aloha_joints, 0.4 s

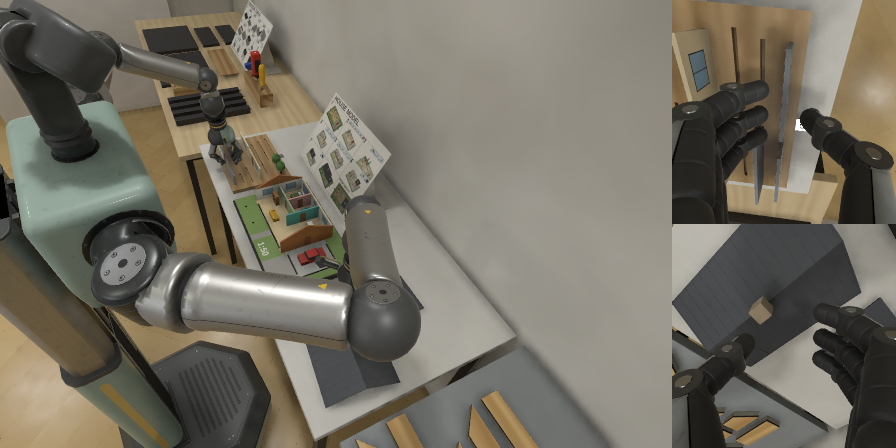R joints 106 51 -118 117 -71 2 113, 457 -268 161, 0 1 -100, 75 66 1, 49, tips 0 -34 145, 23 32 146, 0 33 147, -23 33 147. L joints 97 79 -119 100 -62 -3 102, 442 495 84, 9 -1 -100, -99 13 -9, 27, tips 0 23 145, 23 -21 146, 0 -21 147, -23 -21 146. Torso joints 810. Base. Camera 99 -648 995, 41 54 -73, 83 -55 7
[1.686, 1.375, -2.083, 1.738, -1.088, -0.060, 1.784, 0.21, 0.000, 0.023, 0.145, 0.023, -0.021, 0.146, 0.000, -0.021, 0.147, -0.023, -0.021, 0.146, 1.856, 0.885, -2.060, 2.039, -1.248, 0.041, 1.965, 0.39, 0.000, -0.034, 0.145, 0.023, 0.032, 0.146, 0.000, 0.033, 0.147, -0.023, 0.033, 0.147, 0.810, 0.000, 0.000, 0.000]

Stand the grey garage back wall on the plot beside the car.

[1.687, 1.373, -2.083, 1.740, -1.091, -0.062, 1.788, 0.21, 0.000, 0.023, 0.145, 0.023, -0.020, 0.146, 0.000, -0.021, 0.146, -0.023, -0.021, 0.146, 1.855, 0.886, -2.060, 2.037, -1.246, 0.042, 1.961, 0.39, 0.000, -0.034, 0.145, 0.023, 0.032, 0.146, 0.000, 0.033, 0.147, -0.023, 0.033, 0.146, 0.810, -0.003, -0.004, 0.001]
